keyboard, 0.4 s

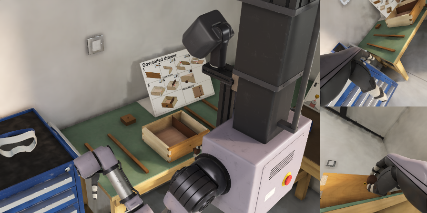R 182 1235 1490, -60 0 80, 40 -86 30, 24, tips 15 26 124, 22 65 126, 5 65 125, -12 43 56, -28 40 51. L -244 1122 1153, 0 100 0, 17 0 -99, 96, tips 15 12 123, 26 -106 124, 5 -106 126, -16 -107 122, -39 -99 105. Base. Camera 1281, 0 55 83, 100 -1 0

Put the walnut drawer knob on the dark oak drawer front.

R> a8 w11 x15
